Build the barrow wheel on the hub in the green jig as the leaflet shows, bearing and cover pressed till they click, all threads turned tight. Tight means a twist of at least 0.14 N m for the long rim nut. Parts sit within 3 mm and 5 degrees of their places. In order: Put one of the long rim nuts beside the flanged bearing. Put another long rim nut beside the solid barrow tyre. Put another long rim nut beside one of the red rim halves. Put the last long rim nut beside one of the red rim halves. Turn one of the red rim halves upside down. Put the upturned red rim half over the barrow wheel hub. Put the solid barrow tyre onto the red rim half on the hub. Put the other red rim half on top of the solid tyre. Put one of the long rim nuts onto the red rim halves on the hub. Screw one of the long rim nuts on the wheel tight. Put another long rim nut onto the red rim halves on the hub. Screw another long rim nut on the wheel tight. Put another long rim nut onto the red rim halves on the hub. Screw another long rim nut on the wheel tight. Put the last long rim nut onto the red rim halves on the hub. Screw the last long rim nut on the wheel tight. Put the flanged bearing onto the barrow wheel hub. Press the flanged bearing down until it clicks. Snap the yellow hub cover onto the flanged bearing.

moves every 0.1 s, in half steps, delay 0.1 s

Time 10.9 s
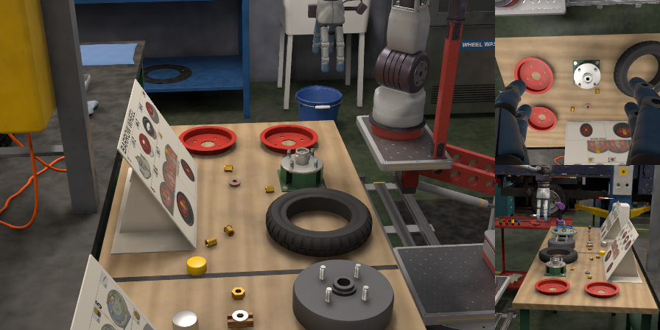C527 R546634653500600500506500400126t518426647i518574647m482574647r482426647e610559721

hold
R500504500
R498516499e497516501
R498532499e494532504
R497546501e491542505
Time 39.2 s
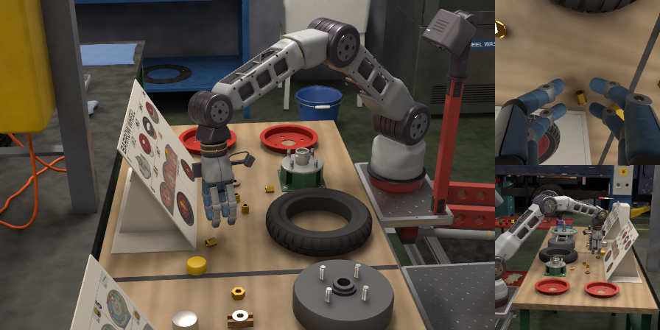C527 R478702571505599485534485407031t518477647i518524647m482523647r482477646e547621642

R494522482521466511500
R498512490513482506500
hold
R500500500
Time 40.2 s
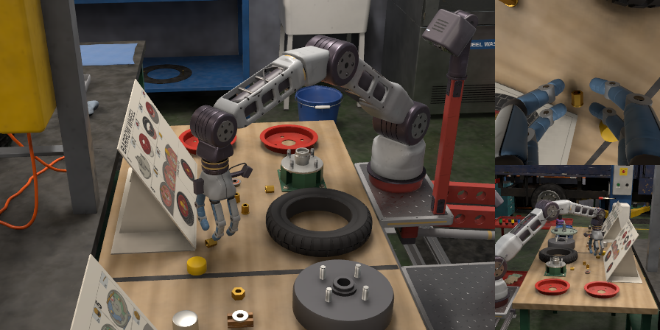C527 R478707568500600499553499415031t518477647i518524647m482523647r482477646e545629633

R502530501500498500500
R500520500
hold
hold
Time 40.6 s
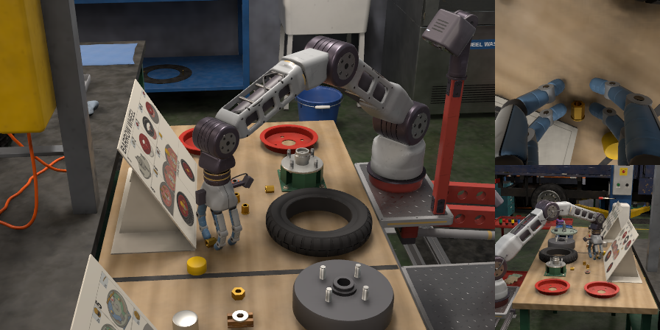C527 R478713569500600500554500416031t518477647i518524647m482523647r482477646e545629632

Rt500502500i500497500m500498500r500501500
Rt500505500i500494500m500495500r500504500
Rt500505500
Rt500505500i500494500m500495500r500504500
Rt500505500i500494500m500495500r500504500
Rt500505500i500494500m500495500r500504500
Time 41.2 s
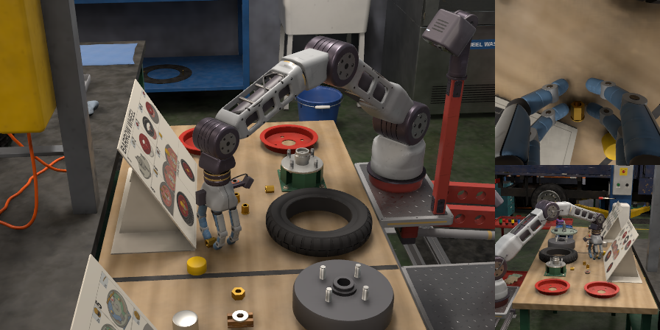C527 R478713569500600500554500416021t518481647i518519647m482519647r482480646e545629632

Rt500505500i500494500m500495500r500504500
Rt500505500i500494500m500498500r500505500
Rt500505500i500494500m500500499r500499500
Rt500505500i500494500r500499500
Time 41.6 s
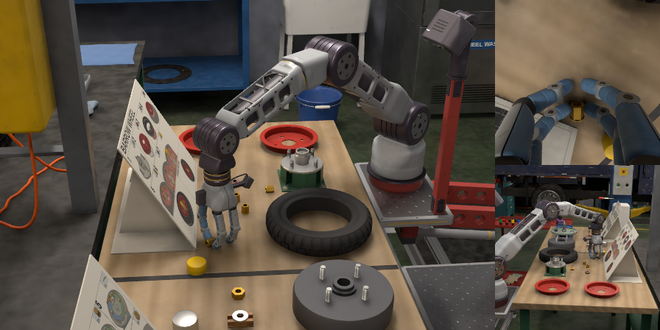C527 R478713569500600500554500416007t518488647i518511647m482516647r482483647e545629632

Rt500505500i500494500
Rt500501500i500498499m500499500r500502500
Rt500503498i500494496m500494498r500508497
Ri500493496m500493498
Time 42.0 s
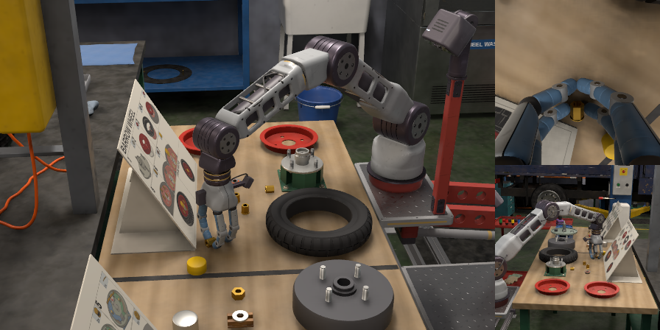C527 R478713569500600500554500416000t518493647i518506648m482516646r482482647e545629632

Rt500505498i500493497m500492498r500509498
Rt500503499i500495499m500494499r500506499
hold
Ri500495498
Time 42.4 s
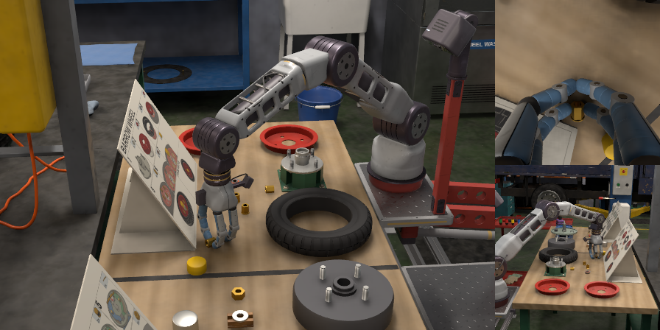C527 R478713569500600500554500416000t518493646i518505646m482515646r482484647e545629632

Rr500506498
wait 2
R499502502
Ri500496498
hold
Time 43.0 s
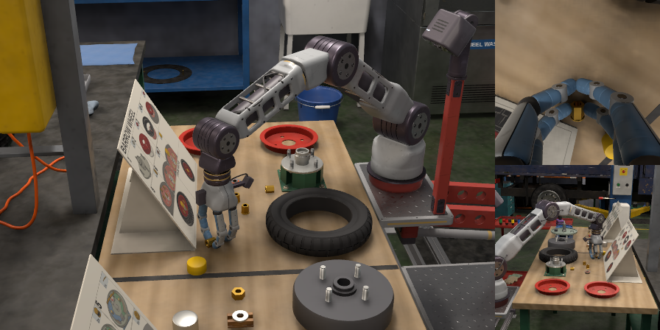C527 R478713569500600500554500416000t518493646i518505646m482515647r482484647e545629632

hold
R500490500t500502499
R499476502
R500466504502498501500
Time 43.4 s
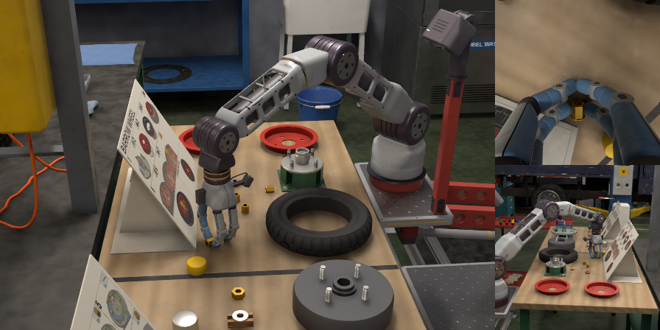C527 R478712569500600500554500416000t518492646i518505646m482515647r482484647e545629632

R501464513506494501500m500495498
R505462535517486501500
R507460564528478501500
R510466593538468497500
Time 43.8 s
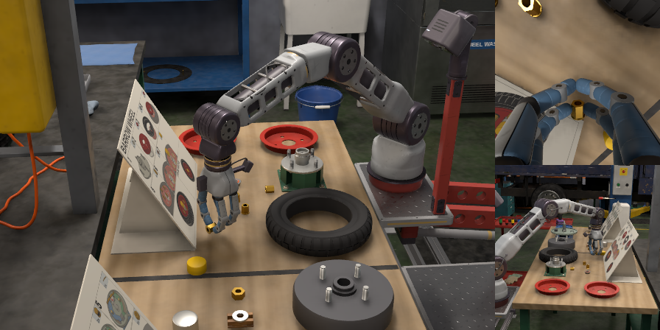C527 R478705573499600506559505419000t518492646i518505646m482514647r482484647e547627634

R513474617546462494500
R515484628551460492500
R515490633553462488500
R512500634555464484500
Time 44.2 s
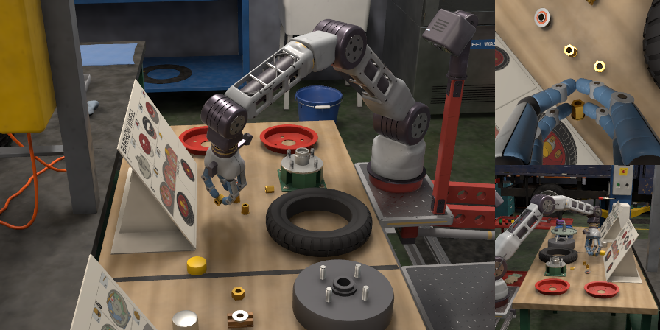C527 R481699600497592539580526445000t518492646i518505646m482514646r482484647e550620638

R514502634554464482500
R515502633553466479500
R514504634554470475500
R514508634554472471500
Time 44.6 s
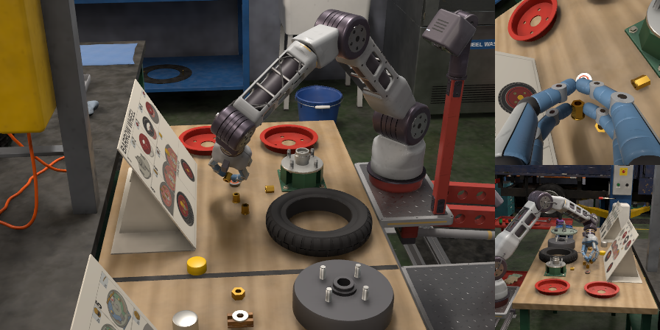C527 R484699625495575566592529474000t518492646i518505646m482514646r482484647e553616642

R515512633554474471500
R513516623549480471500
R512520610545484471500
R508522582534490477500
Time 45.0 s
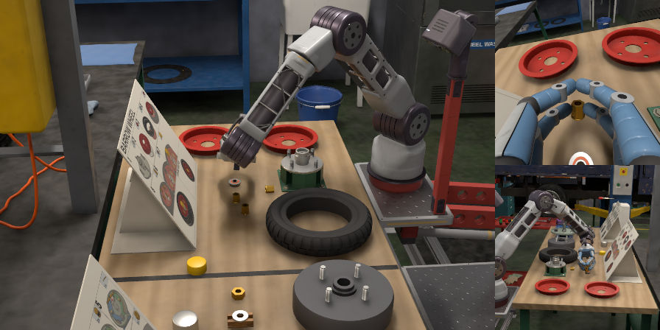C527 R487700654494547588599513500000t518492646i518505646m482514646r482484647e551615646

R506526553523494486500
R502526527512496492500
R502528512i500497498
R501528503
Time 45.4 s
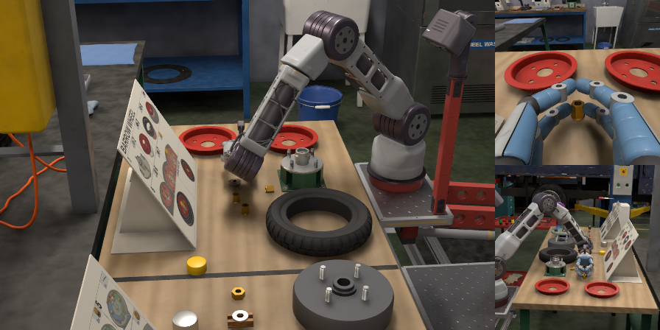C527 R488705667493531595600500507000t518492646i518505646m482514646r482484647e547618647

R500526500
R500516500
hold
hold
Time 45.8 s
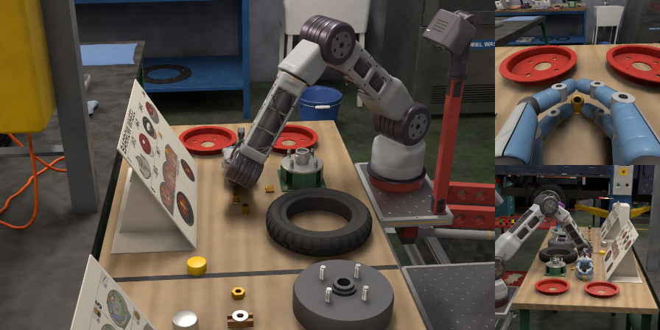C527 R488709667493531595600500507000t518492646i518506646m482511645r482488646e545620645

hold
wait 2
Rt500497499i500502499m500503500r500497500
Rt500490500i500511500m500508501r500492501
Rt500485501i500517501m500512502r500489502
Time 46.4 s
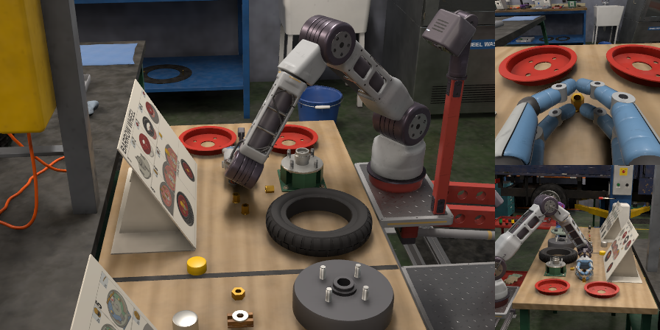C527 R488709667493531595600500507000t518492646i518506646m482510645r482489645e545620645

Rt500487501
Ri500510501r500494501
Rt500498500i500504500
Ri500501500
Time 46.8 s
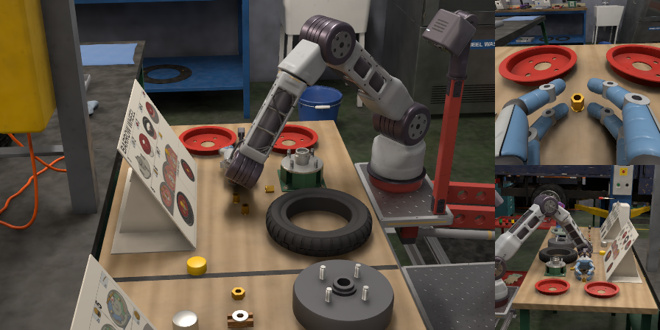C527 R488709667493531595600500507029t518477647i518522647m482521647r482479647e545620645

hold
hold
R503476488496502505500
R506456476492504509500
R510460467478510521500
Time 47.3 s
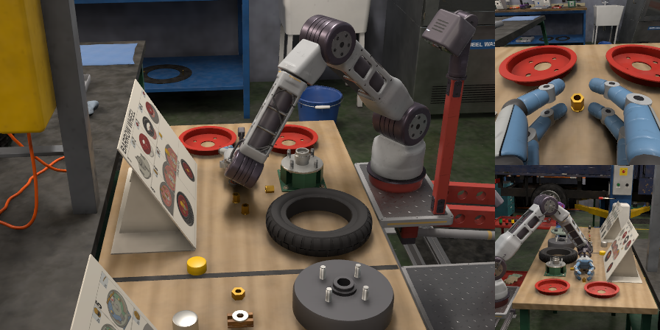C527 R489708666494532594600501506030t518477647i518523647m482522647r482477647e546619646

R512482462466516533500
R518490458457524540500
R520496454453528543500
R520496454452532540500
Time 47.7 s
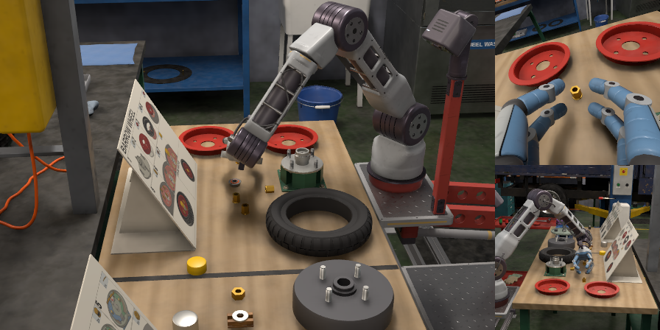C527 R491703658495551586597523493030t518477647i518523647m482522647r482477647e553611649

R520496454451536538500
R519496456452540536500
R519496456452542532500
R519498456451544527500
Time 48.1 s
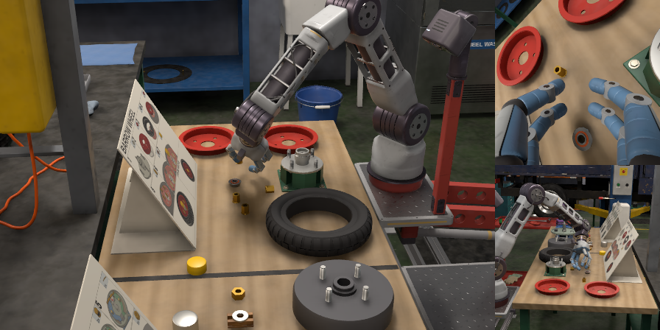C527 R495703648495573568583540462030t518477647i518523647m482522647r482477647e561604656

R518498458453548523500
R518502458453550519500
R518504458452550514500
R517506460454552511500
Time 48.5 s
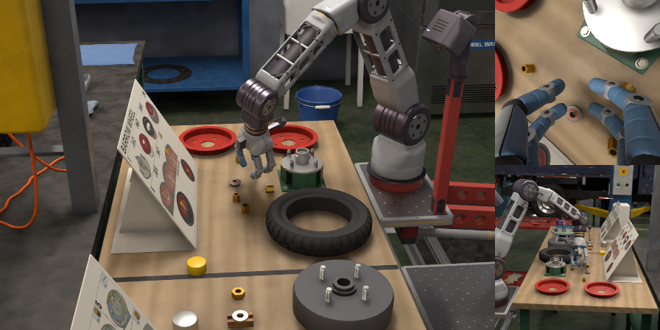C527 R499703637497593537552533421030t518477647i518523647m482522647r482477647e568598663

R518510462456550507500
R515512470463544504500
R509512478471534501500
R506508487483518499500
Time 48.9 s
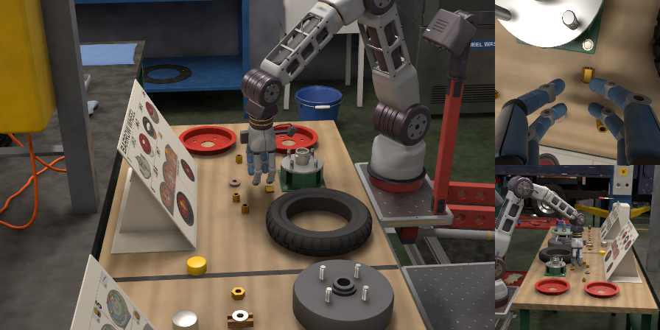C527 R503705628499600508518508402030t518477647i518523647m482522647r482477647e572595669

R502502496
hold
hold
R502516501
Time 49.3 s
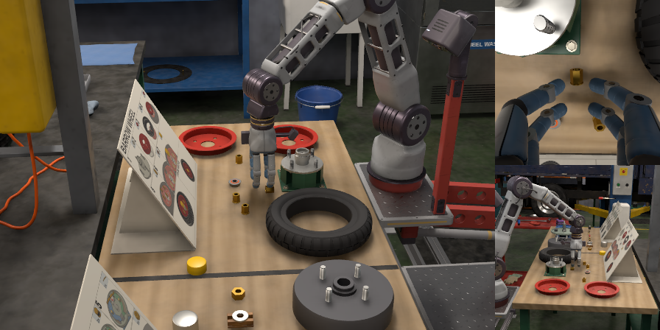C527 R504706626499600500509500400030t518477647i518523647m482522647r482477647e573595670

R504530500499498497500
R503534499
R500530500500500500500
R500520500
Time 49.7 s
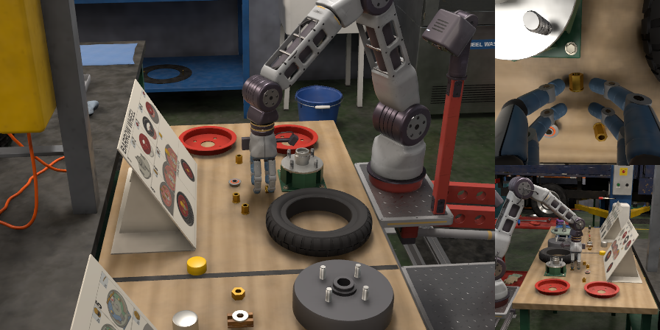C527 R504711626501600500510500401030t518477647i518523647m482522647r482477647e571596669

hold
hold
Rt500502500i500498500m500498500r500502500
Rt500506500i500495500m500495500r500505500
hold
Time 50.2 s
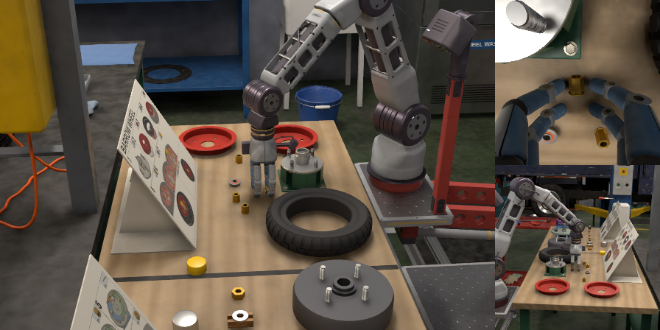C527 R504713626500600500510500401030t518477647i518523647m482522647r482477647e570596668

Rt500506500i500495500m500495500r500505500
Rt500506500i500495500m500495500r500505500
Rt500506500i500495500m500495500r500505500
R500502500t500501500i500499500m500495500r500505500
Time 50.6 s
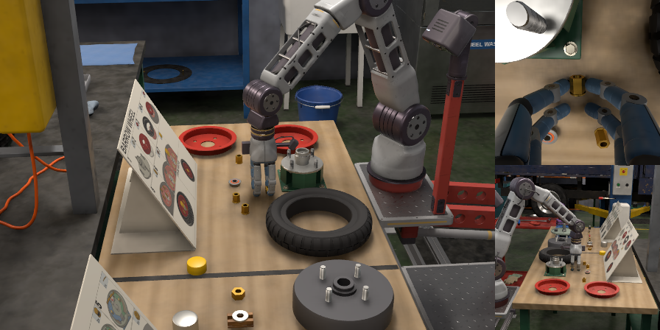C527 R504713626500600500510500401019t518483647i518518647m482517647r482482647e570596668

Rt500500499m500495500r500505500
Rm500495500r500505500
Rm500495500r500505500
Rm500495500r500505500
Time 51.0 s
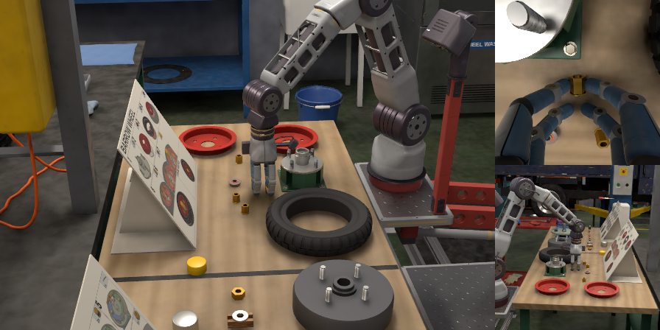C527 R504713626500600500510500401018t518484647i518517647m482511647r482488647e570596668

Rm500495500r500505500
Ri500498499m500499499r500501499
Rt500505498i500493497m500495497r500505497
Rt500506498i500492497r500506497
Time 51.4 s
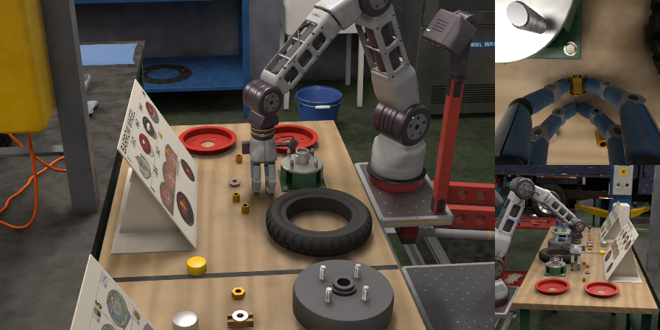C527 R504713626500600500510500401018t518484647i518517647m482507647r482492647e570596668

Rm500494498
Rm500495498
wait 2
R498490499500498500500
R496480498500492500500
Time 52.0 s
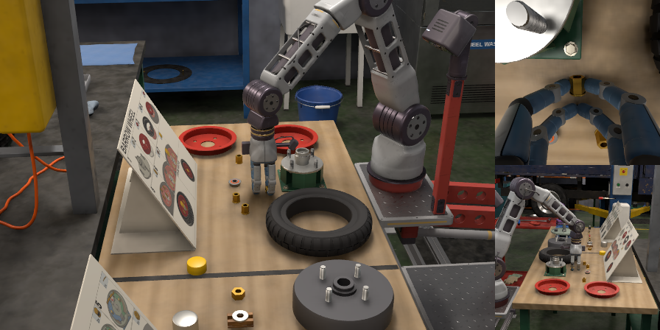C527 R504713626500600500510500401016t518485646i518516646m482506646r482493646e570596668

R492482499500480500500
R486492496500468500500
R481498494500458500500
R478502495500450500500
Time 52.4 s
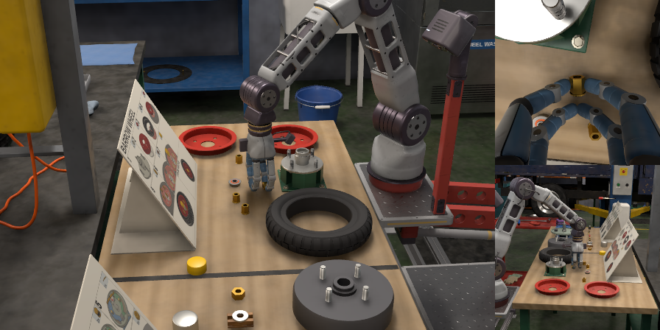C527 R502710626500600500524500403016t518485646i518516646m482506646r482493646e570596668

R480506496500454500500
R485508496500462500500
R490514498500476500500
R494518499500488500500
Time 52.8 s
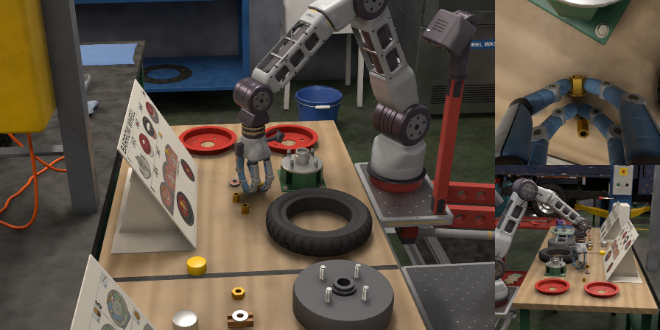C527 R498712625500600500556500417016t518485646i518516646m482506646r482493646e567598667

R498512499
R500504500499498502500
hold
hold
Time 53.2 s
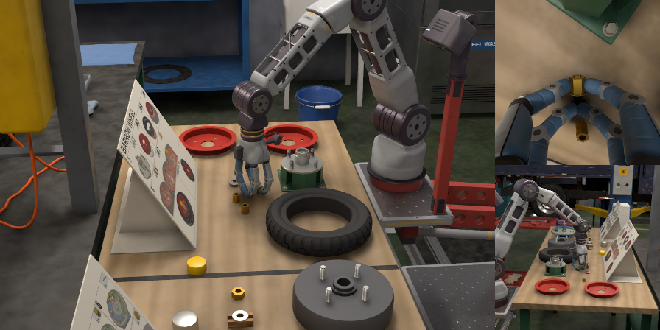C527 R498713625500600500559500419016t519485646i518516646m482506646r482493646e565599666

Rt500503499i500495499m500496498r500504498
Rt500501500i500498500m500499500r500501500
Rt500499500i500501500m500501500r500499500
hold
Rt500499500i500501500m500501500r500499500
Rt500498500i500502500m500501500r500499500
Rt500496500i500504500m500503500r500497500
R500504500t500491500i500509500m500510500r500490500
Rt500489500i500511500m500517500r500483500
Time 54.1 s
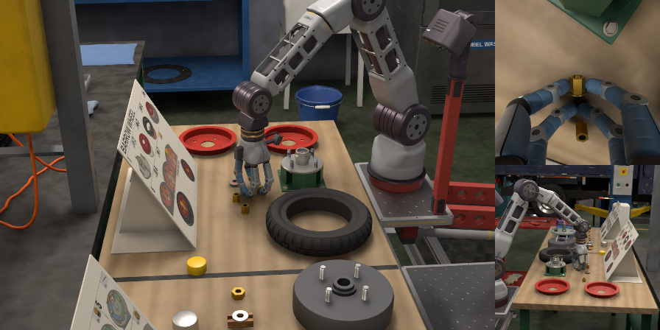C527 R498713625500600500559500419020t519483646i518519646m482508646r482491646e566599666

Rt500489501i500511501m500519500r500482500
Rt500492501i500509501m500517500r500485500
Rt500497501i500504501m500508501r500493501
Rt500503501i500498501m500499501r500501501
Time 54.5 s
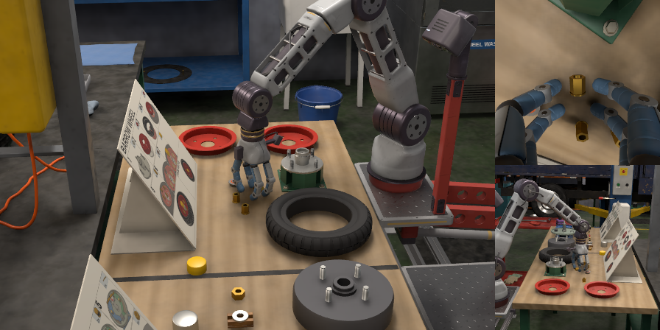C527 R498713625500600500559500419038t519473646i518527646m482525646r482475646e566599666

Rm500497501
Rt500505500i500496500m500496500r500504500
Ri500495500m500496500r500504500
Rt500505499i500495499m500495499r500505499
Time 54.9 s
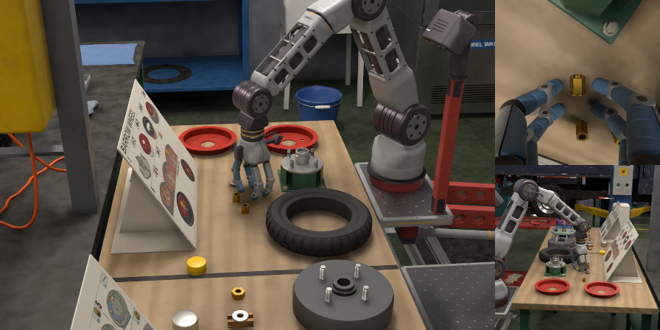C527 R498713625500600500559500419035t519475647i518526646m482525646r482475646e566598666

Rt500506498i500494498m500493498r500507498
Ri500494499m500493499
Rt500504499m500495499r500505499
Rt500497502i500502502m500503502r500496502
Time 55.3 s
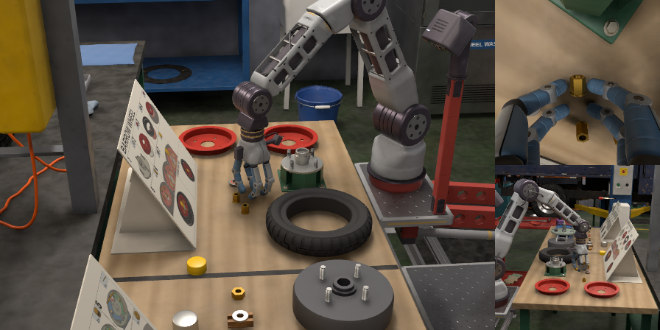C527 R498714625500600500559500419024t519480645i518520645m482519645r482481645e565599666

Ri500504502m500505502r500495502
Rt500495502i500505502
Rt500496501i500505502m500505501r500496501
Rt500496501
Rt500496501i500505502m500504501
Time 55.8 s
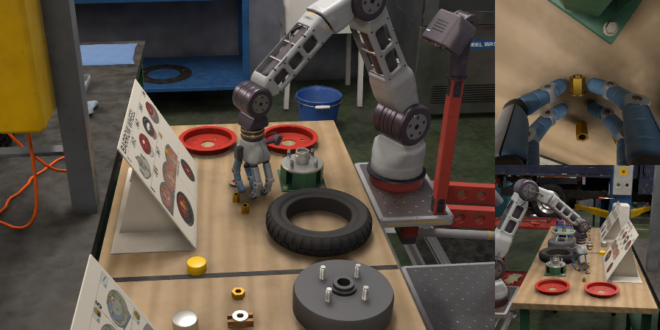C527 R498713625500600500559500419027t519478647i518521646m482522646r482478646e566598666

Rm500504501
Ri500506501r500498501
hold
Ri500506501
R502502501
R507480505t499499500m500502500r500498500
R517458512501500498500t499499500i500504501m500502500r500497500
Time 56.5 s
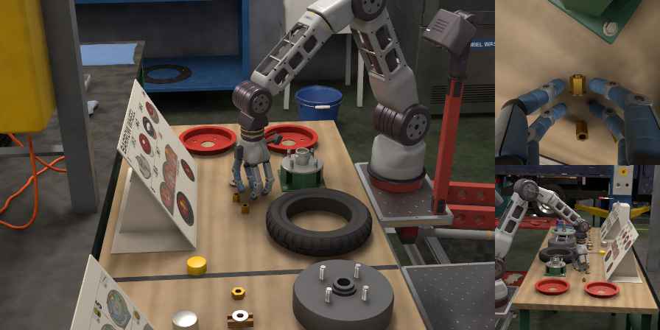C527 R498713625500600500559500419032t519476647i518524647m482524647r482477647e566598666

R534460523t500501500i500499500m500499500r500499500
R546480530i500497500
R534494523i500497499m500498500r500501500
hold
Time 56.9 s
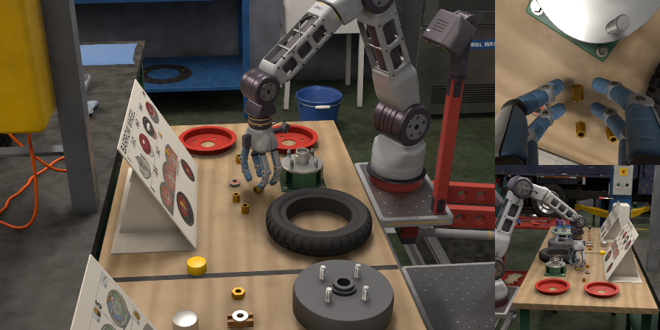C527 R504707629500600500559500419034t518476647i518526648m482525647r482475647e573594671

Rt500500499
R500498500
R500502500
R499514502500498500500
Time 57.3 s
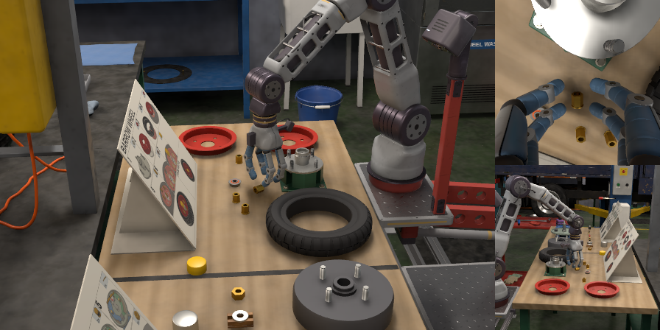C527 R506706630501600500559500419031t518476646i518524647m482524647r482476647e575594672

R501528503
R502532501
R500530500
R500518500
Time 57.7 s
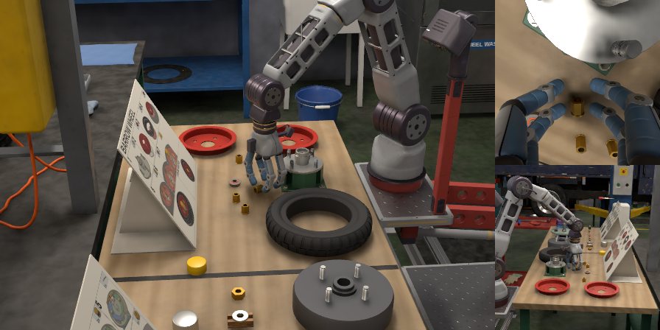C527 R506712630501600500560500420032t518476646i518524647m482524647r482476647e573595671

hold
R500502500
Rt500501501i500498500m500498500r500502500
Rt500504501i500495500m500494500r500506500
hold
Rt500506500i500495500m500494500r500506500
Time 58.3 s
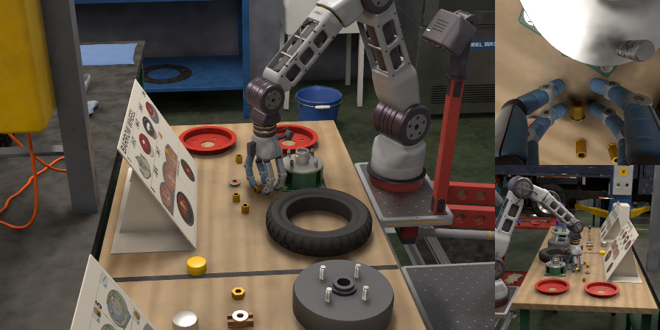C527 R506713631500600500560500420029t518477647i518522647m482522647r482477647e572595670

Rt500506500i500495500m500494500r500506500
Rt500506500i500495500m500494500r500506500
Rt500506500i500495500m500494500r500506500
Rt500506499i500495500m500499499r500501499
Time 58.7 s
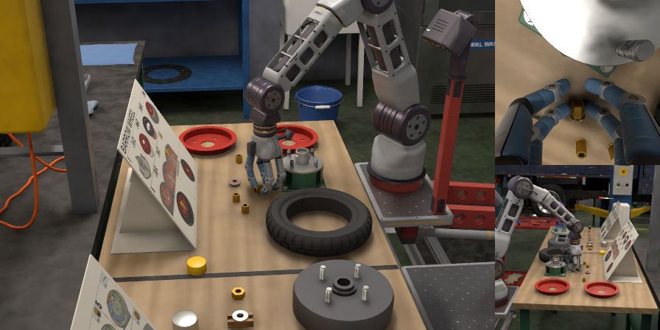C527 R506713631500600500560500420017t518484647i518517647m482517647r482483647e572595670

R500502500500500500500t500506499i500495500
Rt500506500i500495500
R500502500t500505500i500495500
Rt500504500i500495500
